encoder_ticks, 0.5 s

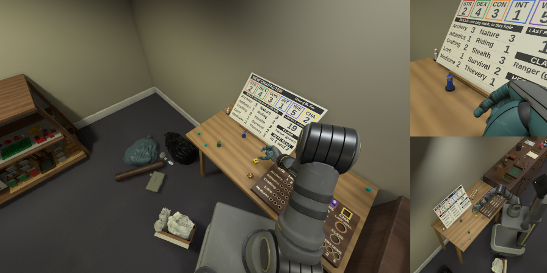R joints -8 37 -23 128 -58 -52 82, 477 37 818, 10 64 -76, 99 -14 1, 20, tips 13 17 104, 13 62 105, 5 37 62. Torso joints 519. Base. Camera 10 182 1483, 58 19 -80, 31 -95 0
1962,2467,1790,3503,1385,1454,2976,20,13,17,104,13,62,105,5,37,62,519,0,0,2048

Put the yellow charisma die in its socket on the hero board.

2055,2644,1779,3171,962,1210,3097,20,12,17,104,13,62,105,5,37,62,519,0,0,2048
